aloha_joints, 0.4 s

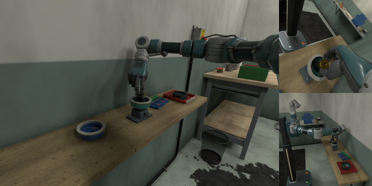R joints 90 45 -90 69 126 -95 -95, 565 -201 971, -2 -1 -100, -51 86 0, 27, tips 15 25 124, 24 67 125, 6 67 125, -10 40 59, -21 40 53. Torso joints 670. Base. Camera 166 260 1165, 63 -71 -31, -74 -67 5
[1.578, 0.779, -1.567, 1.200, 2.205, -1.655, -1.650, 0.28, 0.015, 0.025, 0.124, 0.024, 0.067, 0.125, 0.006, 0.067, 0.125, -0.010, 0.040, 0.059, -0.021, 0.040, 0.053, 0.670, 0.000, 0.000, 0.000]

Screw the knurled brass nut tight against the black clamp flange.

[1.631, 1.002, -1.634, 1.524, 2.114, -1.176, -0.983, 0.13, 0.016, 0.037, 0.121, 0.023, 0.064, 0.124, 0.006, 0.063, 0.124, -0.011, 0.042, 0.056, -0.022, 0.042, 0.051, 0.666, 0.000, 0.000, 0.000]
